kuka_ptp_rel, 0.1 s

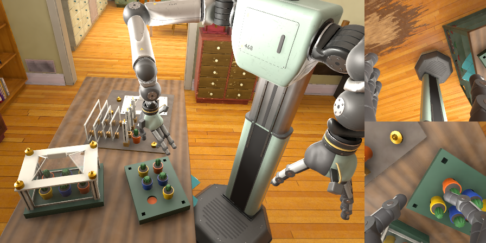R joints 85 39 -107 106 -71 -10 51, 475 -190 138, 1 1 -100, -24 97 1, 53, tips 0 -36 145, 23 99 133, 0 35 146, -23 102 129. L joints 145 60 -140 116 -80 22 -110, 448 383 378, -1 0 -100, 40 -92 0, 126, tips 0 76 145, 23 -74 147, 0 -74 147, -23 -74 147. Torso joints 924. Base. Camera 931 440 847, -56 -56 -61, -74 67 6

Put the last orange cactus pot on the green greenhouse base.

R: PTP_REL {A1 -0.13, A2 2.77, A3 0.30, A4 0.39, A5 -0.27, A6 0.37, A7 1.55}
R: GRIP(53.5)
R: SET_index({index_x 0.0, index_y 1.4, index_z -1.2})
